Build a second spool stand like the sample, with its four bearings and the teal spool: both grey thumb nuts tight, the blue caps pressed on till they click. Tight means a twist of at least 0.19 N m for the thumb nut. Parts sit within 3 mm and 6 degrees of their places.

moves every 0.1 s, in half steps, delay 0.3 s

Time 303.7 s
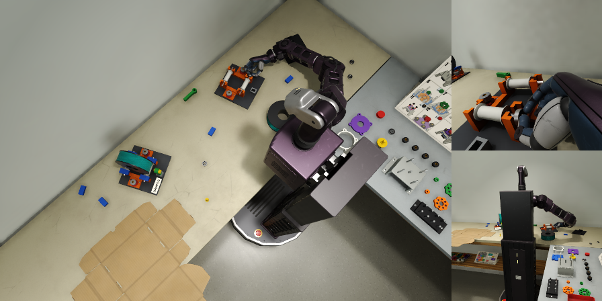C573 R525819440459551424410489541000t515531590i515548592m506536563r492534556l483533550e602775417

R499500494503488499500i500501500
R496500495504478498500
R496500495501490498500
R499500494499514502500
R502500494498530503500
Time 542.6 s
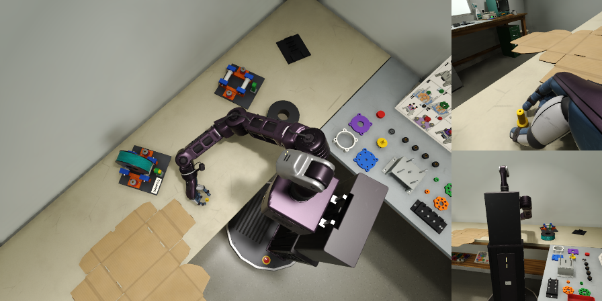C573 R477823298566568469458500409017t513519604i513559605m506537562r492534556l482532550e511773363

Ri500496500
Rt500504500i501495500
Rt500504500i501495500
Rt500504500i501495500
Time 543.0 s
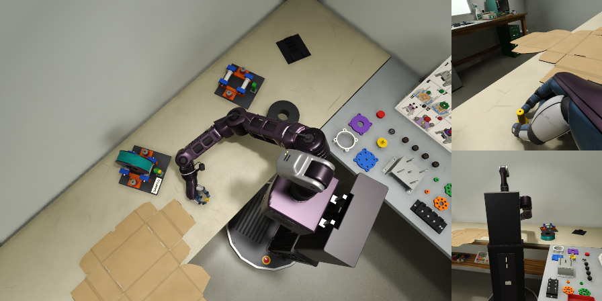C573 R477823298566568469458500409008t513525604i513555605m506537562r492534556l482532550e510773363

Rt500504500i500495500
Rt500503499i500497499
Rt501507497i501493497m500499499r500500498l501501499
Rt501511495i502489495m500500497l501500498
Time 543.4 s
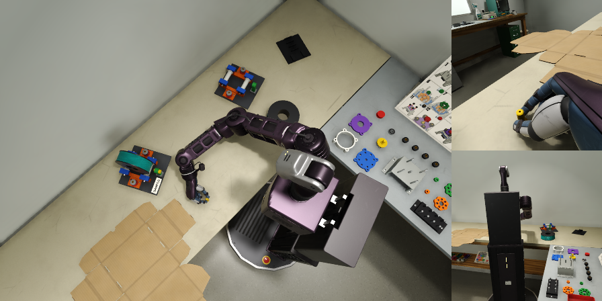C573 R477823298566568469458500409002t513529605i514549606m506537562r492534556l482532550e510773363

Rt501512496r500500497
Ri502489496m500500497l501500498
Rm500500497r500500498l501500498
Rr500500498
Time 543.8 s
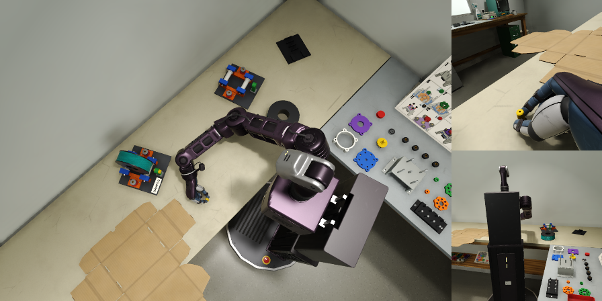C573 R477823298566568469458500409000t513530604i513548605m506537562r492534555l482533549e510773363

Rm500500497r500500498l500500498
hold
Rm500500498r500500498l500500498
R501492498502500504500m500500498r500500498l500501498
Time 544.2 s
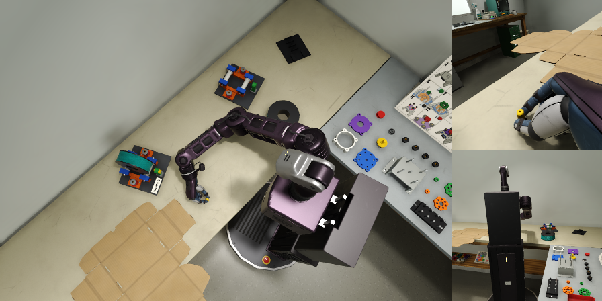C573 R477823298566568469458500409000t513531604i514548605m506537557r492533551l483533546e510773363

R502480497505500511500
R502476497508500520500e502470530
R502484497513500528500m500501498r500501499l500501499
R505494496515500532500
R505496496516500534500
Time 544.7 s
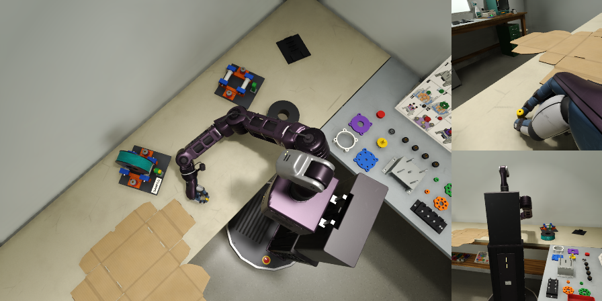C573 R477822298565570470458500409000t513531604i514548605m506537554r492533549l482533544e511771365

R505496496516500534500
R505496496516500534500r500501499l500501500
R505496496514500533500
R505496496514500533500e495462516
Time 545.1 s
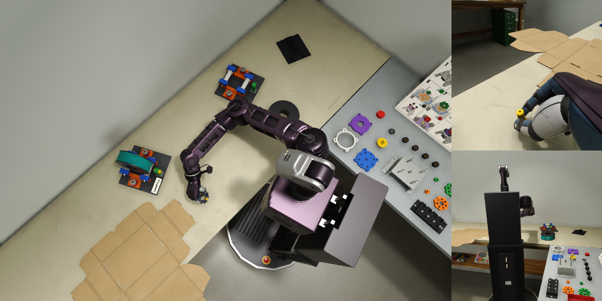C573 R477820298550584477458500409000t513531604i514548605m506538553r492534548l482534543e512765371

R505498496517500533500
R507498497517500533500r499501499
R508500496516500534500
R506502494516498534500
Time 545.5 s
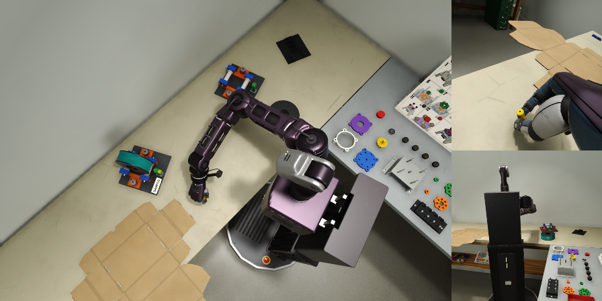C573 R477819298524596488458500409000t513531604i514548605m506538552r492535548l482535543e512758376

R506504494516498534500
R505504496516500534500
R505506496516502534500
R503508495516500534500
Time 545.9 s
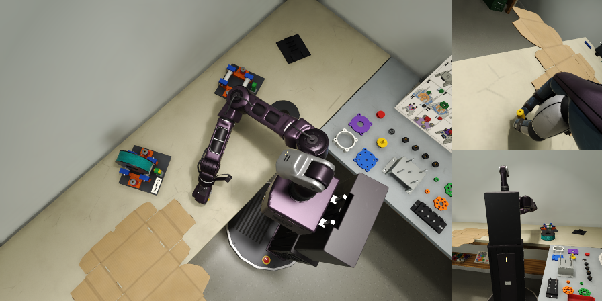C573 R478820297501600499458500409000t513531604i514548605m506538552r491536547l482535543e512756377

R503508495517500535500
R505508496517500535500
R505508496516500534500
R505510496516500534500e516538487
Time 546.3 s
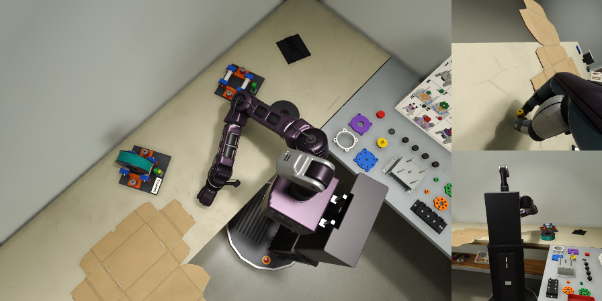C573 R478821297477597510458499409000t513531604i514548605m506538552r491536547l482535543e516764377

R503510495515500532500
R503508495515500529500
R502508497514500526500
R504508498511500524500
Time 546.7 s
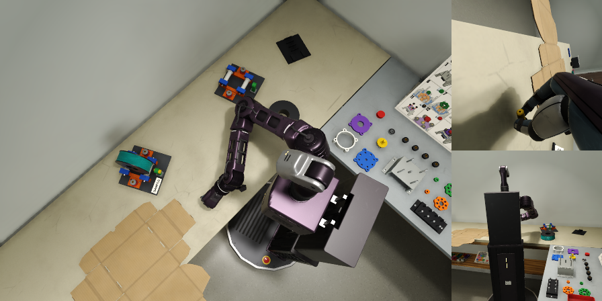C573 R478822297454586521458499409000t513531604i514548605m506538552r491536547l482535543e520773374

R502506497510500518500
R501504498507500514500
R501502498505500511500
hold
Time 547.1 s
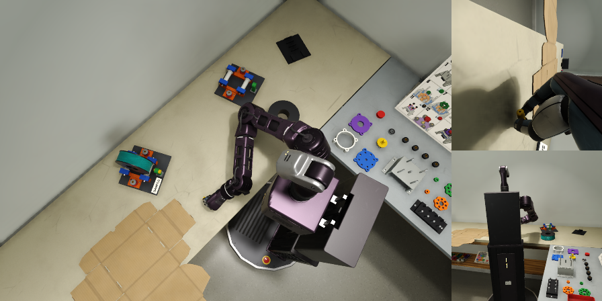C573 R478823297439574528458500409000t513531604i514548605m506538552r491536547l482535543e523779372

hold
hold
R499502497
R499506497
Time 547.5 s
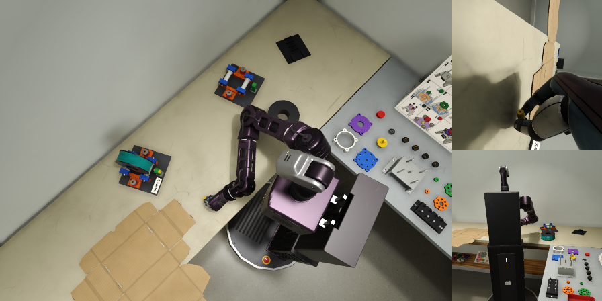C573 R479824297433568531458500409000t513531604i514548605m506538552r491536547l482535543e525781370

R499510497t502511497
R499510497
R500508500
R500500500
hold
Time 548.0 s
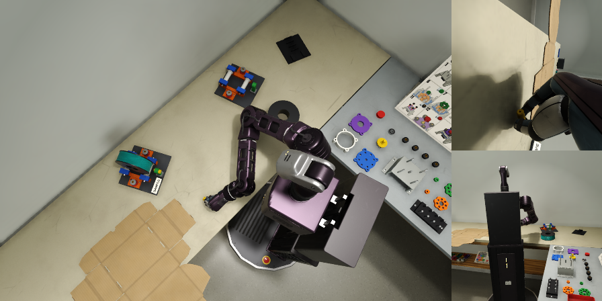C573 R479825297433568531458500409000t513531604i514548605m506538552r491536547l482535543e525782370

hold
hold
hold
hold
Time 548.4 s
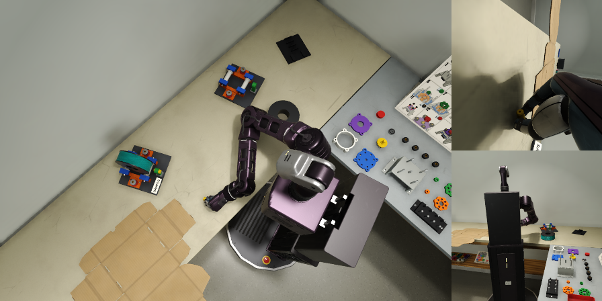C573 R479825297433568530458500409000t513531605i514548605m506538552r491536547l482535543e525782370

Rt502509497i501491497
Rt501503499i501497499
Rt500499500i500501500
Rt500497500i500503500
Rt500495500i500505500
Rt500488500i499513500m500500502r500498502l500500502
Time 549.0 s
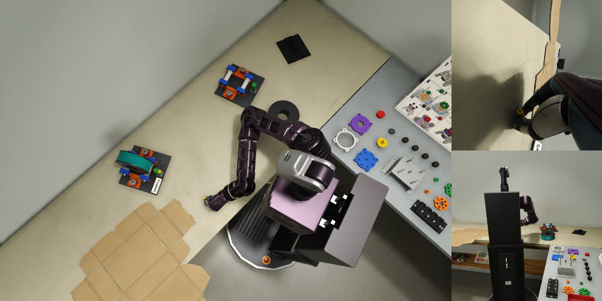C573 R479825297433568530458500409001t513530605i514548605m506538552r491536547l482535543e525782370

Ri499514500m500499506r500498505l500498504
Rt500493500i499513499m500500506r500499504l501497504
Ri500503500m500500505r500500503l501498504
Ri500498500m499500504r500500502l500500502
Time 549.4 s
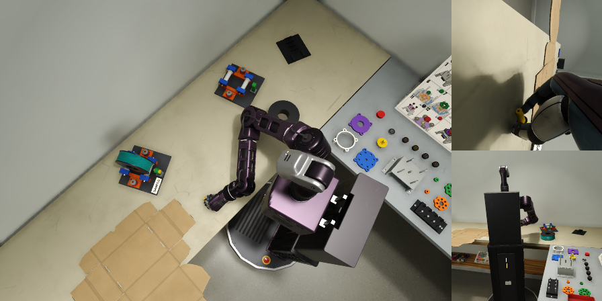C573 R479825297433568530458500409012t513522605i513556605m506538553r491535548l482535544e525782370

Rm499499504l500500502
Rr500500502
hold
Rr500500502l500500501
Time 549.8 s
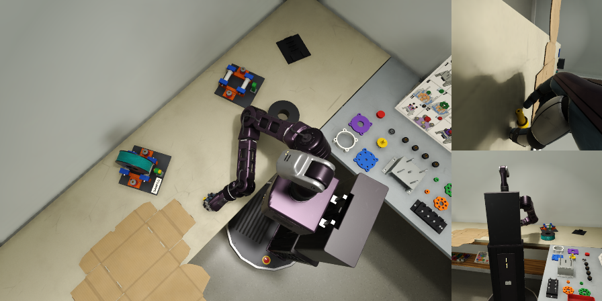C573 R479825297433568530458500409019t513518605i513562605m505537560r491534552l482533548e525782370

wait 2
R497496501495500489500r500500501
R494494501490500479500
R492490502487500470500
R491490503486500467500
R489488502483500465500
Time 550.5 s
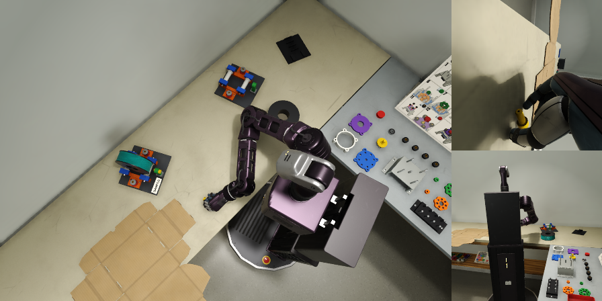C573 R479825297435570530458500409019t513518605i513561605m505537562r491534555l482533550e525781371

R489490502484500463500
R491492503484500463500
R491494503483500465500
R491496503484500466500
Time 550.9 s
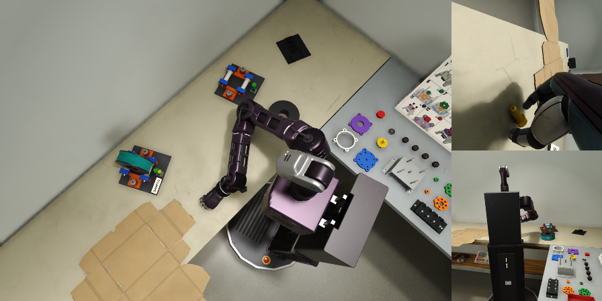C573 R477824298453585522458500409019t513518605i513561605m505537562r491534555l482533550e521774374

R491496503486500467500e472448503
R492498502487500470500
R492498502487500472500
R494498501489500476500
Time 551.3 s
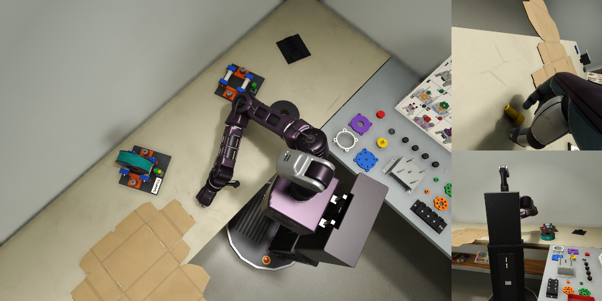C573 R476823298476596511458500409019t513518605i513561605m505537562r491534555l482533550e516765376

R494498501492500483500
R498500499495500489500
R498500499
R501500498
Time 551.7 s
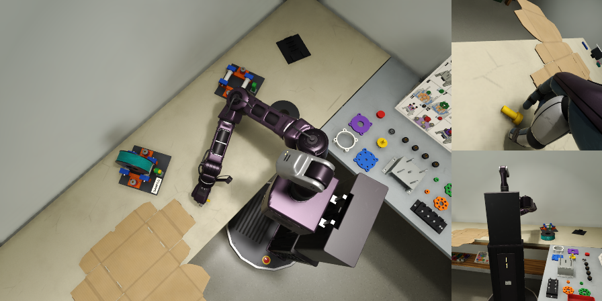C573 R475822299496600502458500409019t513518605i513561605m505537562r491534555l482533550e511756376

hold
hold
hold
R501508496500496500500
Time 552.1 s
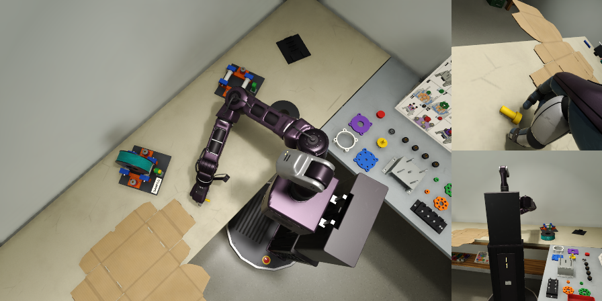C573 R475822299500600500458500409019t513518605i513561605m505537562r491534555l482533550e510754376

R501516496502492501500
hold
R499504497
hold
hold
